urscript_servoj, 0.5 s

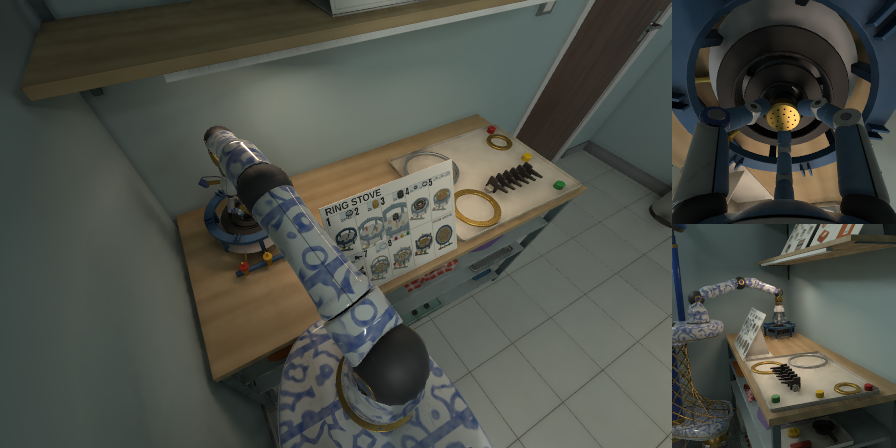R joints -13 67 -10 45 10 69 54, 689 98 903, -1 -1 -100, 66 -75 0, 36, tips 0 -27 146, 21 14 146, -23 14 147. Torso joints 582. Base. Camera 7 117 1600, 55 -28 -79, -46 -89 0
servoj([-0.2226, 1.1759, -0.1772, 0.7792, 0.1685, 1.2033, 0.9371])
rq_move(190)
set_thumb([0.000, -0.027, 0.146])
set_index([0.021, 0.014, 0.146])
set_middle([-0.023, 0.014, 0.147])
set_torso([0.582])
set_base([0.000, 0.000, 0.0000])

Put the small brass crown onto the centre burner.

servoj([-0.2213, 1.1918, -0.1755, 0.7837, 0.1696, 1.1825, 0.9353])
rq_move(215)
set_thumb([0.000, -0.018, 0.143])
set_index([0.010, 0.009, 0.142])
set_middle([-0.010, 0.007, 0.142])
set_base([0.000, 0.000, -0.0001])
